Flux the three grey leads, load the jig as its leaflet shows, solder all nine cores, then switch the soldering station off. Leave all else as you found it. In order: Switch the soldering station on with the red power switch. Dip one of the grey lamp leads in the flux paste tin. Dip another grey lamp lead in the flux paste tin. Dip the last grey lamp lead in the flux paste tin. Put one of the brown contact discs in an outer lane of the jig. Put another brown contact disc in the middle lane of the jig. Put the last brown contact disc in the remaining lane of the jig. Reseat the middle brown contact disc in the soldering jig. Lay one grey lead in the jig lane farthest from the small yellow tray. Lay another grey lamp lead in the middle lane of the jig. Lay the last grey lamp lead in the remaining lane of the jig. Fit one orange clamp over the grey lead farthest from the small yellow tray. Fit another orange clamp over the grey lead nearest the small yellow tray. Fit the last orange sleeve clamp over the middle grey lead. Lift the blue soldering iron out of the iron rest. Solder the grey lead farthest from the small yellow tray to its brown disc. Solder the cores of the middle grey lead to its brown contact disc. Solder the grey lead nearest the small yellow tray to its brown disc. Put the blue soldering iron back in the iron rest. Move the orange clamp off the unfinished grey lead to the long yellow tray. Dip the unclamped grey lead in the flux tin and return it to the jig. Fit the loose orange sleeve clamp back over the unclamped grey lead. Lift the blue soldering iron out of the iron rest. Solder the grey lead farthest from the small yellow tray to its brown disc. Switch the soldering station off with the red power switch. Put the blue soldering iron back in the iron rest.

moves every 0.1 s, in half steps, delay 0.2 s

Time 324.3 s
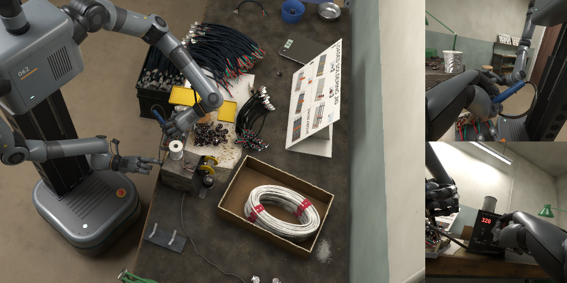C557 R464884466590544500540419458000t535577594i530610620m506540564r487537560e349826449 L473870506425565514536522591010t516465622i525439624m506438624r486436620e462799565

L500498500r498502500
L500494500r499503499
L498490499m500511495r499503499
L498488499r499503499
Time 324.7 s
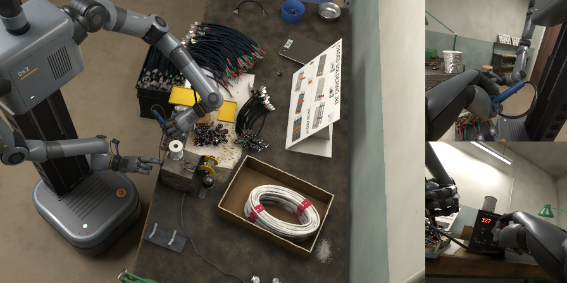C557 R464884466590544500540419458000t535577594i530610620m506540564r487537560e349826449 L473870506425565514536522591010t516465622i525439624m506438624r486436620e462799565

L485484493r498502499
L463478484r498502499
L450476480r498502500e488484532
L451478483r498502500
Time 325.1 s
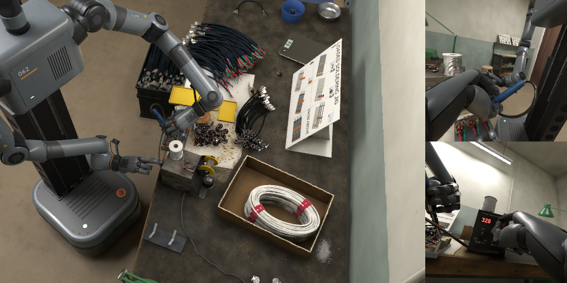C557 R464884466590544500540419458000t535577594i530610620m506540564r487537560e349826449 L471867505425565514536522591010t516465622i525439624m506438624r486436620e461797568

L466484488r498502500
L485492493r499503499
Lr499503499
Lr499503499
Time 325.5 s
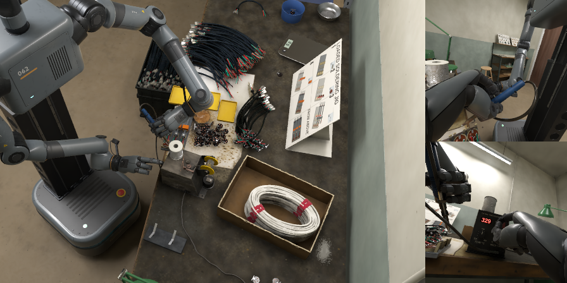C557 R463884466590544500540419458000t535577594i530610620m506540564r487537560e350826449 L462863502425565514536522591010t516465622i525439624m506438624r486436620e459795573

Lr499503499
Lr498503499
Lr498503499
Lr498502499
